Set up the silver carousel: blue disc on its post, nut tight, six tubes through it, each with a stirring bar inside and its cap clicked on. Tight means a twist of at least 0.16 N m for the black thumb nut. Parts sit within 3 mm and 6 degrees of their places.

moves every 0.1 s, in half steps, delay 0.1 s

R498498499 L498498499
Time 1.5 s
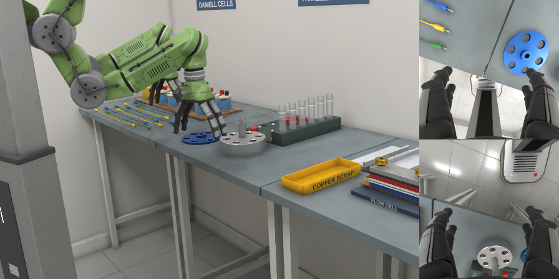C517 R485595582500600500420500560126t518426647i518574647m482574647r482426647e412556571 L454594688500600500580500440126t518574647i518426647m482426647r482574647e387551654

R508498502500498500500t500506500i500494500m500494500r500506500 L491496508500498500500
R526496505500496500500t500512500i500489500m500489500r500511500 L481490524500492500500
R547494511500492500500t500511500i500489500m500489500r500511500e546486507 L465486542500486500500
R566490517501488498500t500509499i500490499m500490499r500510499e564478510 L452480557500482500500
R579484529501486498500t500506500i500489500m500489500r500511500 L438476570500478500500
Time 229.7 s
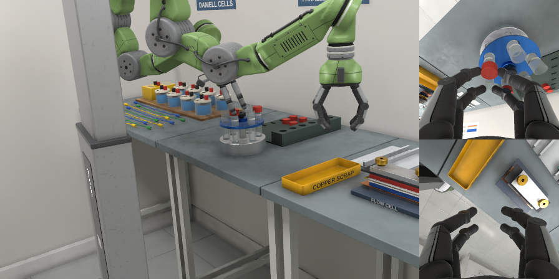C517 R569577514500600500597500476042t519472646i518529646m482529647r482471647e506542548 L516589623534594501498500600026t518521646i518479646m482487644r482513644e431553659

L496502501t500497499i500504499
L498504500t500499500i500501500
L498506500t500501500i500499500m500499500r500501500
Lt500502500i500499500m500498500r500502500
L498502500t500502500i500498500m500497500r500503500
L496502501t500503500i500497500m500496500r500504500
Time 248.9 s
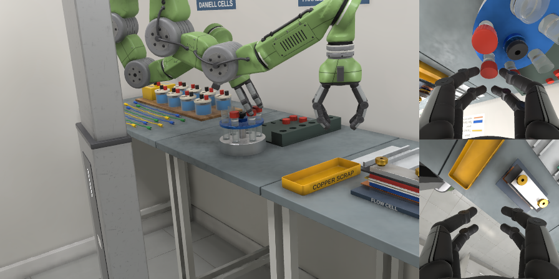C517 R569577514500600500597500476042t519472646i518529646m482529647r482471647e506542548 L530590623542591498506500600036t518526646i518474647m482485644r482515643e437560655

Lm500492502r500508502
L498496500t501498500i500503500m500501501r500499501
L497478503t501493500i500508500m500509501r500491501
L497464503t500488500i500512500m500511500r500489500
L496474501t500488500i500512500m500510500r500490500
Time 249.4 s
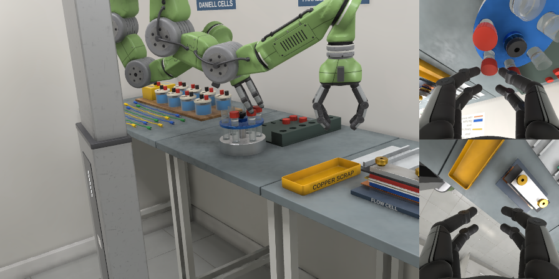C517 R569577514500600500597500476042t519472646i518529646m482529647r482471647e506542548 L530586623542591498506500600023t519519646i518480647m482483647r482517647e438559655

Lt500495500i500505500m500505500r500495500
Lt500495500i500505500m500503500r500497500
Lt500496499i500506498m500506498r500494498
L497502503t500499500i500502500m500501500r500499500
L497504503t500497499i500505498m500505498r500495498
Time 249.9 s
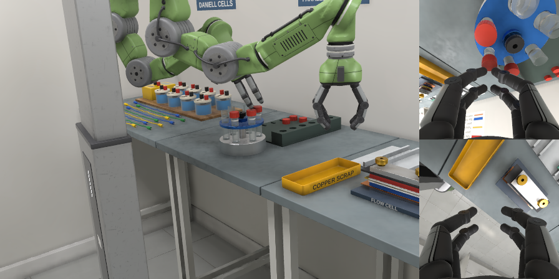C517 R569577514500600500597500476042t519472646i518529646m482529647r482471647e506542548 L530585623542591498506500600005t519511646i518490646m482491646r482509646e439559654

L496504501t500492497i500512495m500511495r500489495
L498506500t500499500i500502500m500502500r500498500
L498514500t500503501i500496502m500496502r500504502
L498522500
L496528501t500503502i500496502
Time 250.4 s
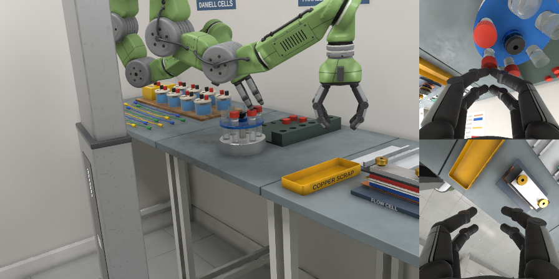C517 R569577514500600500597500476042t519472646i518529646m482529647r482471647e506542548 L530587623543590498506500600000t518508645i518494644m482491646r482509646e438559655

L494534501t500503502i500494502
Lt500504503i500494503
L497534503i500493503
Lt501502501i500499501m500504498r500495498
Lt501497499i500506498m500510495r500489495
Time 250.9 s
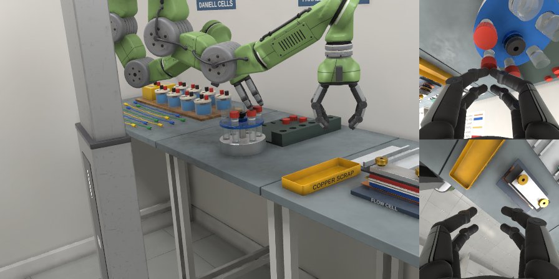C517 R568577514500600500597500476042t519472646i518529646m482529647r482471647e506542548 L530587623543590498506500600000t518508644i518493644m482491646r482509646e438559655

L498528500t501496499i500508498m500512495r500488495
L497498503t501503501i500500501m500501499r500499499
L499468502t501517503i500484503m500485502r500516502
L507460513498492499500t500525503i500473503m500474502r500527502
L511472526498484499500t500521502i500475502m500475502r500525502
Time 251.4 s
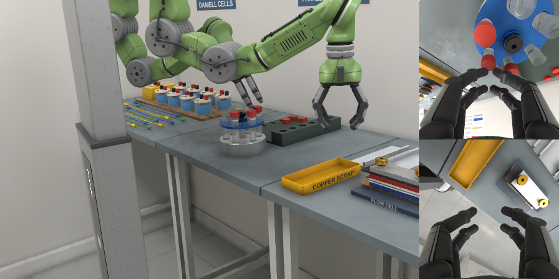C517 R569577514499600500597501476042t519472646i518529646m482529647r482471647e506542548 L530583624542591498504500600026t519523646i518481646m482481646r482519646e440558654

L515488544500478498500t500511500
L522496556500474500500
L532504572500472500500
L540512585502470500500
L546516592502472500500
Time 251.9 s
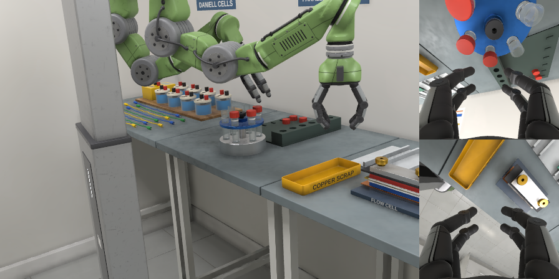C517 R569577514500600500597500476042t519472646i518529646m482529647r482471647e506542548 L538583640541591508481500598052t519534647i518466647m482466647r482534647e444558653

L547520598502472500500
L546522602501472498500
L544526600500470498500
L545528600500470500500
L547530599502472500500
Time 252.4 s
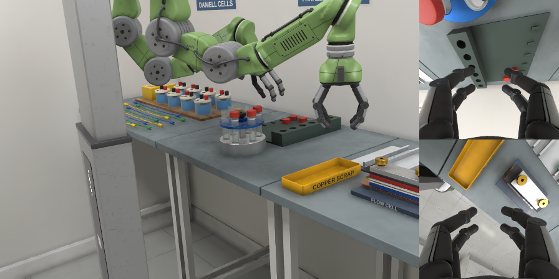C517 R569577514500600500597500476042t519472646i518529646m482529647r482471647e506542548 L551589667537591518456501590052t519534647i518466647m482466647r482534647e455558655

L545534598502472500500
L545538596501472498500
L544542594501472498500
L541546589502472500500
L536548578502472500500
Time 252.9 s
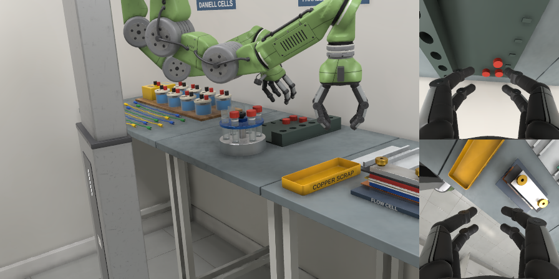C517 R569577514500600500597500476042t519472646i518529646m482529647r482471647e506542548 L563600692531591527434500576052t519534647i518466647m482466647r482534647e469557661

L529548565501474498500
L520548547500478498500
L511546528500484498500
L503536514501490498500
L499526504502494500500
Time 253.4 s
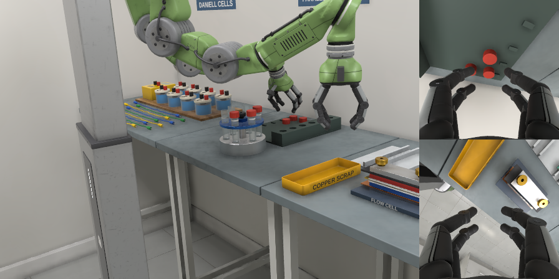C517 R569577514500600500597500476042t519472646i518529646m482529647r482471647e506542548 L568612703526591532422500563052t519534647i518466647m482466647r482534647e476555664

L498512500
hold
hold
hold
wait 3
L496512501t500495500i500506500m500506500r500494500
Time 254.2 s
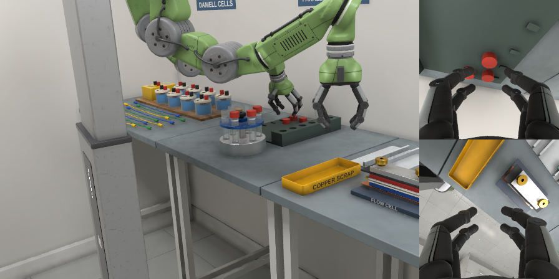C517 R569577514500600500597500476042t519472646i518529646m482529647r482471647e506542548 L568614704526591534421500562052t519534647i518466647m482466647r482534647e477555664

L496528501t500489500i500512500m500512500r500488500
L496532501t500488500i500512500m500513500r500487500
L498526500t500495500i500505500m500505500r500495500
L498514500t500495499i500508498m500508498r500492498
L498508500t500489496i500517494m500516494r500484494
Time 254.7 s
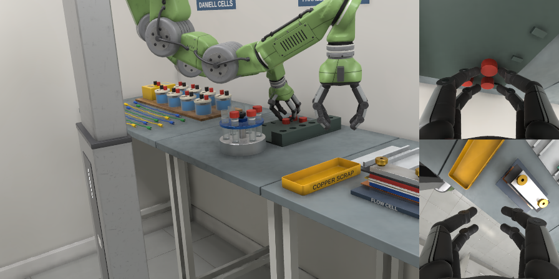C517 R569577514500600500597500476042t519472646i518529646m482529647r482471647e506542548 L568620704526591534421500562030t519523647i518477647m482478647r482522647e477555664

L498502500500502498500t500483494i500524491m500523491r500477491
hold
L496498501500504500500t500483494i500523491r500490496
hold
L498500500500502500500
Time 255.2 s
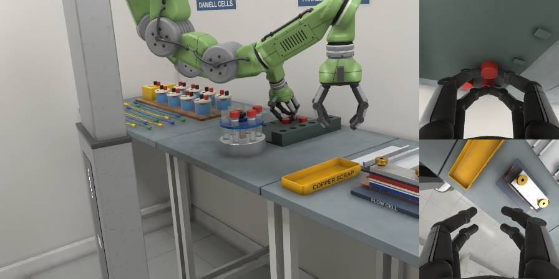C517 R569577514500600500597500476042t519472646i518529646m482529647r482471647e506542548 L568621704527591533423500564024t519520646i518480646m482494641r482506641e477555664

L498496500500502498500
L498486500
L496474499498504500500
L488464486495510503500
L478460470493516506500
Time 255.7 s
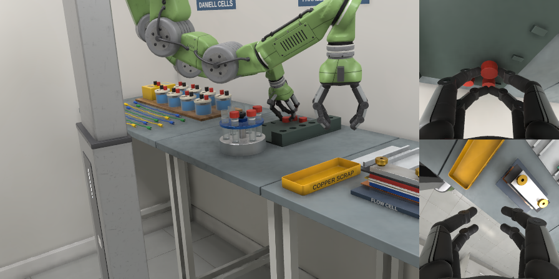C517 R569577514500600500597500476042t519472646i518529646m482529647r482471647e506542548 L568617703528591531425500566024t519520646i518480646m482494641r482506641e475556664

L469456456492520508500
L460454446490522511500
L454452437491524513500
L450448430491526513500
L446448425491526513500
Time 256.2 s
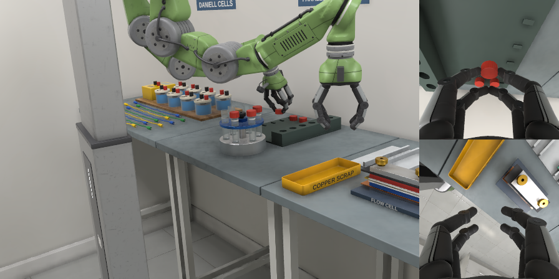C517 R569577514500600500597500476042t519472646i518529646m482529647r482471647e506542548 L560607691525595520437500578024t519520646i518480646m482494641r482506641e469557662

L446450423493524512500
L446452423493524512500
L446452423493524514500
L446456423493524514500
L446458425493524514500
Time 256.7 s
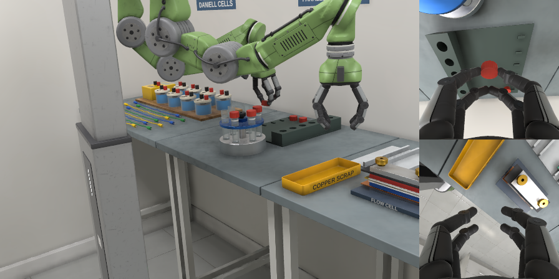C517 R569577514500600500597500476042t519472646i518529646m482529647r482471647e506542548 L545593668518598509458500591024t519520646i518480646m482494641r482506641e460555656

L450464430494524516500e487472489
L457470436496524516500
L464478447495520514500
L471486458497516511500
L479500474498510507500
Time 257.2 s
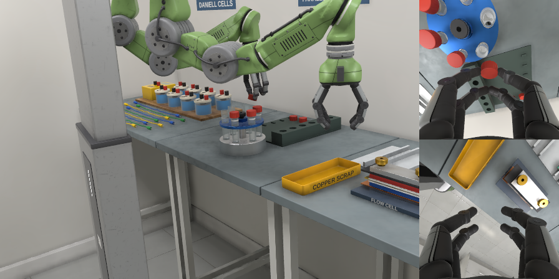C517 R569577514500600500597500476042t519472646i518529646m482529647r482471647e506542548 L534585651508600502477500597024t519520646i518480646m482494641r482506641e457549654

L488508486499506502500
hold
L496502501
hold
hold
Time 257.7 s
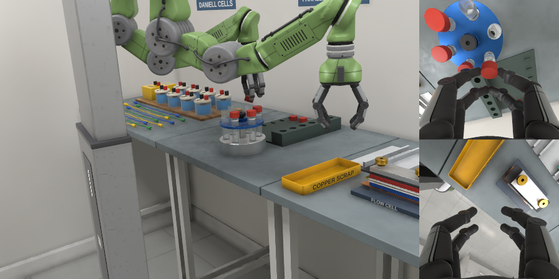C517 R569577514500600500597500476042t519472646i518529646m482529647r482471647e506542548 L532586649506600501481500598024t519520646i518480646m482494641r482506641e456550653

hold
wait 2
L494506500
L492512500500500502500
L494512500
L496508501
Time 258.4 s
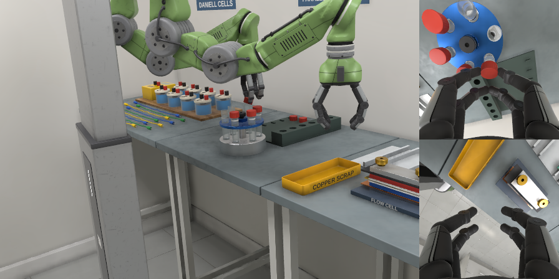C517 R569577514500600500597500476042t519472646i518529646m482529647r482471647e506542548 L531588648505600501481500598024t519520646i518480646m482494641r482506641e455551653

L494504500
L490500500499500496500
L485498499502500485500
L485498499506500474500
L485498498508500465500
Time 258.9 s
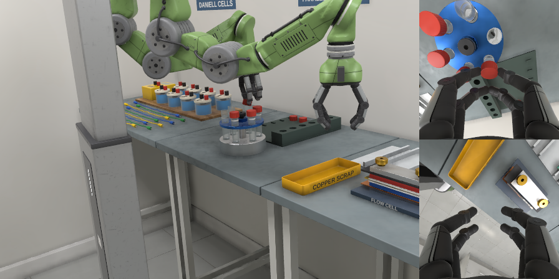C517 R569577514499600500597501476042t519472646i518529646m482529647r482471647e506542548 L529588648515599503481500598024t519520646i518480646m482494641r482506641e449554654

L485498499507500463500
L487498499506500466500
L492500500505500470500
L496504501503500481500
L498506500
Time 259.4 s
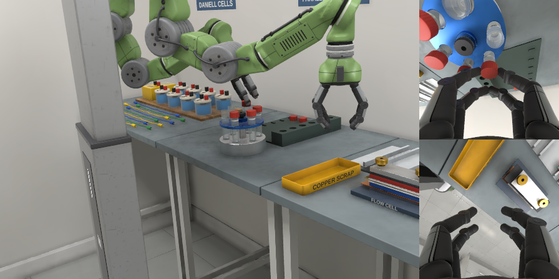C517 R569577514500600500597500476042t519472646i518529646m482529647r482471647e506542548 L528588648541591508481500598024t519520646i518480646m482494641r482506641e432560656

L500504500
hold
hold
hold
L496502501t500488496i500517495m500506498r500494498
L498504500t500496498i500506498m500502499r500498499
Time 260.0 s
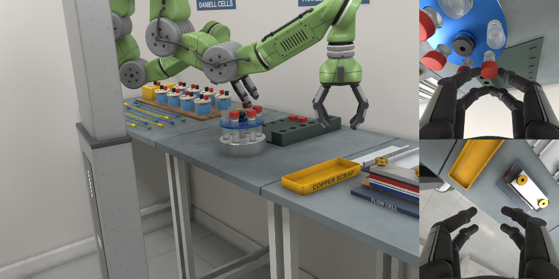C517 R569577514500600500597500476042t519472646i518529646m482529647r482471647e506542548 L528589648541591508481500598024t519520646i518480646m482494641r482506641e432560656

L498504500t500501500i500500499m500499500r500501500
L499504502t500501500i500499500r500501500
Lt500502500i500499500m500498500r500502500
L496502501t500502500i500498500m500498500r500502500
Lt500505500i500495500m500492501r500508501
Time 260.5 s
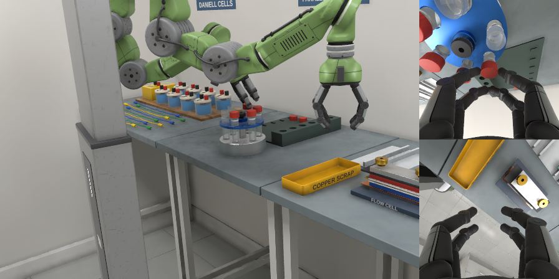C517 R569577514500600500597500476042t519472646i518529646m482529647r482471647e506542548 L529590648541591508481500598030t519523646i518477646m482492642r482508642e431560656

Lm500487503r500514503
Lt500502501i500498501m500487504r500514504
Lm500490503r500511503
L498496500t500498500i500502500m500499502r500501502
L498478500t500493500i500508500m500507501r500492501
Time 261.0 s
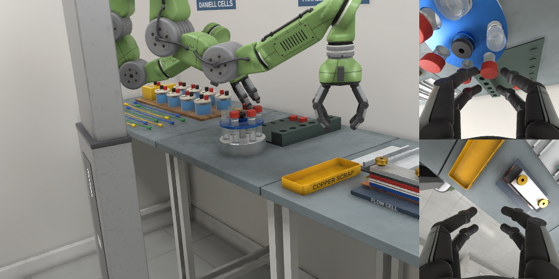C517 R569577514500600500597500476042t519472646i518529646m482529647r482471647e506542548 L528590648541591508481500598037t519527647i518473647m482477646r482523646e431560656

L498462500t500487500i500513500m500510501r500489501
L496470501t500488500i500513500m500510500r500490500
Lt500494500i500506500m500505500
L496500501i500502499r500498499
L499502502t500495498i500508497m500507497r500492497
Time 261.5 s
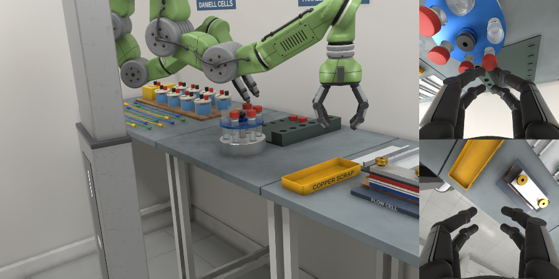C517 R569577514500600500597500476042t519472646i518529646m482529647r482471647e506542548 L528585648541591508481500598011t519514647i518486647m482488647r482512647e433559656

L499502502t500497500i500503500m500502500r500499500
L496502501t500496498i500505498m500505498r500495498
L496504501t500491496i500512495m500512495r500488495
L496506501t500501501i500499501m500498501r500502501
L498514500t500503502
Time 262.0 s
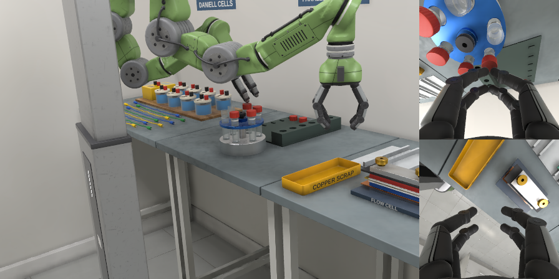C517 R569577514500600500597500476042t519472646i518529646m482529647r482471647e506542548 L528586648541591508481500598000t519507644i518494644m482493645r482506644e433559656

L498522500
L496528501
L494532501t500503502i500496502
L495534503t500504502i500496502
Lt500505503i500495503
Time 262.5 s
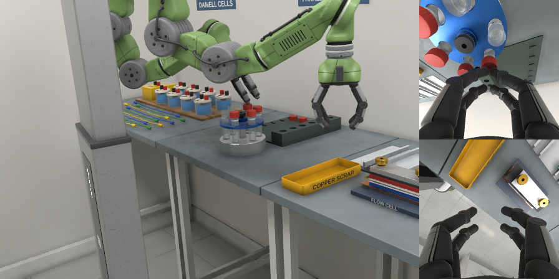C517 R568577514500600500597500476042t519472646i518529646m482529647r482471647e506542548 L528587648542590508481500598000t518508645i518492645m482490646r482510646e432560656

hold
Lt501502501i500500501m500504498r500496498
L497528503t501500500i500503499m500507497r500493497
L497498503t501506501i500496501m500499499r500501499
L497470505500498500500t500517503i500483503m500484502r500517502
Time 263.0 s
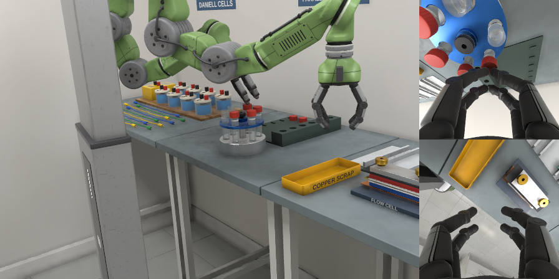C517 R568577514500600500597500476042t519472646i518529646m482529647r482471647e506542548 L528587648541591508481500598000t518508644i518492644m482493645r482506645e433560656

L507462513500490498500t500524502i500475502m500475502r500526502
L514476521500482498500t500519501i500479501m500478501r500523501
L521494534500472500500
L528506545500466500500
L536514555500466500500r500502500
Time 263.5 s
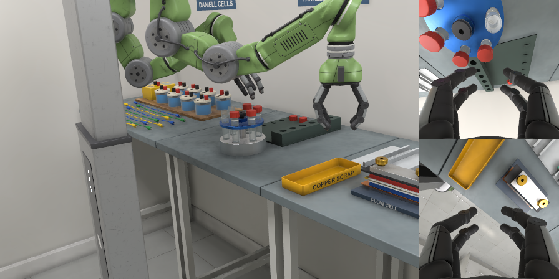C517 R569577514500600500597500476042t519472646i518529646m482529647r482471647e506542548 L532583653539591514465500594050t518534647i518467647m482467647r482533646e440559654

L545520565500466500500
L551526574501466498500
L555530579501466498500
L555532581502466500500
L555532581500464500500
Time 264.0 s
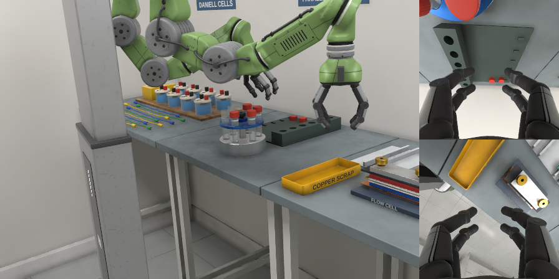C517 R569577514500600500597500476042t519472646i518529646m482529647r482471647e506542548 L546589672533591526438500579051t518534647i518466647m482466647r482534646e454559655

L555534581500464498500
L557536581501466498500
L555538579501466498500
L554538577501466498500
L554538575500466498500
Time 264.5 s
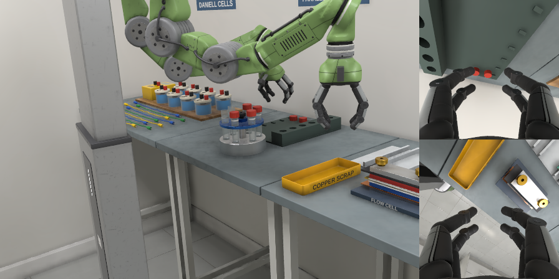C517 R569577514500600500597500476042t519472646i518529646m482529647r482471647e506542548 L561599693523591535416500555051t518534647i518466647m482466647r482534646e473556661

L551538574500466498500
L545536565501466498500
L538534554502470500500
L531530544500474500500
L523526533500480498500
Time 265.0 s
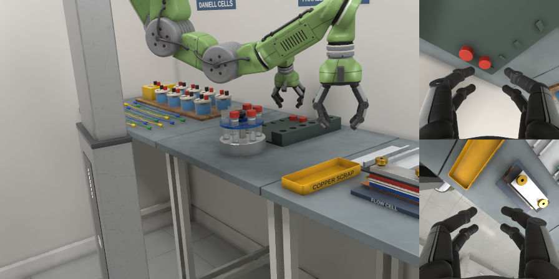C517 R569577514500600500597500476042t519472646i518529646m482529647r482471647e506542548 L573609711511591541404499528051t518534647i518466647m482466647r482534646e493545668

L511522520500488498500
L502518508
hold
L496502499
hold
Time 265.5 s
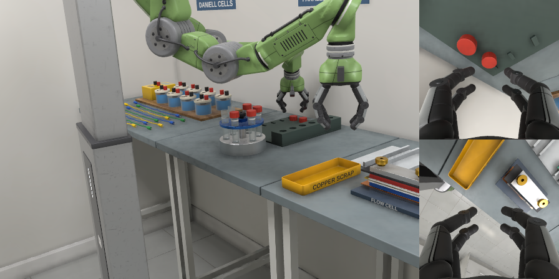C517 R569577514500600500597500476042t519472646i518529646m482529647r482471647e506542548 L576614714508591541402500520051t518534647i518466647m482466647r482534646e497541670

hold
hold
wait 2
L498512500t500497500i500503500m500503500r500497500
L498526500t500491500i500508500m500508500r500492500
L498530500t500488500i500512500m500512500r500488500
